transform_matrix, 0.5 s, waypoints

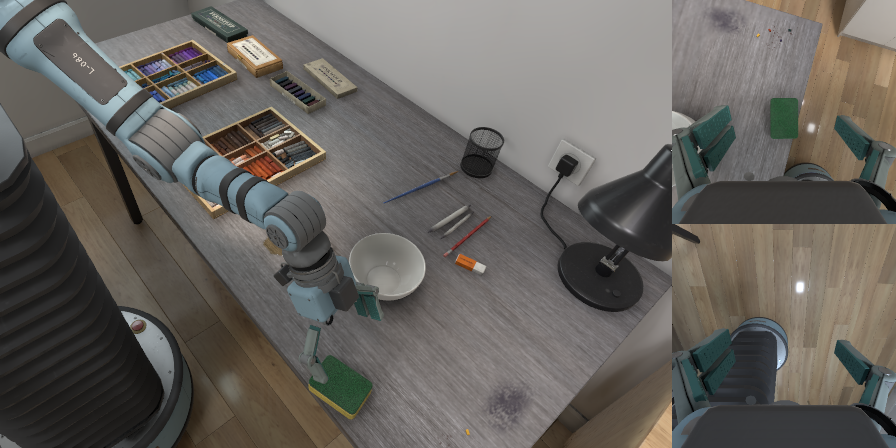R 454 -212 900, 0 0 -100, 0 -100 0, 120. L 577 388 898, 45 8 -89, 26 -96 5, 120. Camera 794 138 1567, -47 44 -76, 64 76 5
right matrix: 1.000 0.000 0.000 0.454 0.000 -1.000 -0.001 -0.212 0.000 0.001 -1.000 0.900; gripper: 0.120
left matrix: 0.856 0.260 0.446 0.577 0.254 -0.964 0.076 0.388 0.450 0.048 -0.892 0.898; gripper: 0.120

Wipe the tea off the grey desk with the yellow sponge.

left matrix: 0.877 0.255 0.407 0.576 0.231 -0.967 0.108 0.376 0.421 0.000 -0.907 0.888
